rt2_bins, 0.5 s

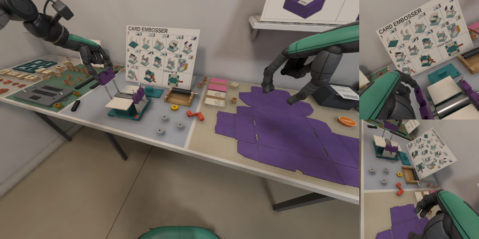R 429 -228 233, 0 0 -100, 87 49 0, 36, tips 15 21 124, 24 72 125, 6 72 125, -10 41 66, -21 39 60. L 656 293 177, -5 -20 -98, -98 20 1, 48, tips 15 -3 124, 16 -88 126, 6 -44 63, -10 -43 56, -22 -41 51. Base. Head 0 32. Camera 199 0 386, 69 0 -72, 0 -100 0

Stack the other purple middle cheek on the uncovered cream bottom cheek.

0 128 128 128 128 128 128 158 128 128 128 128 128 128 128 128 128 128 128 128 128 128 128 129 128 121 128 126 128 169 129 128 128 128 128 128 128 128 128 128 128 128 128 128 128 128 128 128 128 128
